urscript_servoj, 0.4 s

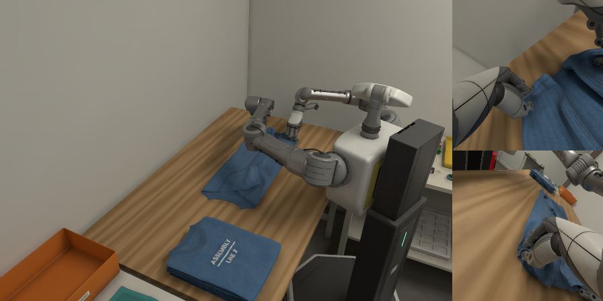R joints 60 63 -53 101 120 -77 -67, 577 -231 16, -1 5 -100, -36 93 5, 0, tips 18 45 133, 24 60 135, 6 61 134, -11 59 131. L joints 83 11 -66 56 83 -57 -7, 751 -152 16, -2 4 -100, -42 91 5, 3, tips 18 -45 132, 24 -64 135, 6 -64 135, -11 -60 132. Torso joints 556. Base. Camera -542 1205 1073, 64 -55 -54, -65 -76 -1
servoj([1.0472, 1.1076, -0.9232, 1.7561, 2.0935, -1.3475, -1.1638]) # right
rq_move(255) # right
set_thumb([0.018, 0.045, 0.133]) # right
set_index([0.024, 0.060, 0.135]) # right
set_middle([0.006, 0.061, 0.134]) # right
set_ring([-0.011, 0.059, 0.131]) # right
servoj([1.4506, 0.1985, -1.1570, 0.9759, 1.4521, -0.9959, -0.1297]) # left
rq_move(247) # left
set_thumb([0.018, -0.045, 0.132]) # left
set_index([0.024, -0.064, 0.135]) # left
set_middle([0.006, -0.064, 0.135]) # left
set_ring([-0.011, -0.060, 0.132]) # left
set_torso([0.556])
set_base([0.000, 0.000, 0.0000])

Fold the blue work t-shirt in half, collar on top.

servoj([1.0628, 1.1118, -0.9213, 1.7757, 2.0931, -1.3594, -1.1398]) # right
set_thumb([0.019, 0.061, 0.126]) # right
set_index([0.023, 0.051, 0.131]) # right
set_middle([0.006, 0.058, 0.132]) # right
set_ring([-0.011, 0.058, 0.131]) # right
servoj([1.4529, 0.2225, -1.1496, 1.0151, 1.4473, -1.0064, -0.1001]) # left
rq_move(255) # left
set_thumb([0.019, -0.058, 0.127]) # left
set_index([0.023, -0.053, 0.131]) # left
set_middle([0.006, -0.058, 0.133]) # left
set_ring([-0.011, -0.060, 0.131]) # left
set_base([0.000, 0.000, 0.0005])
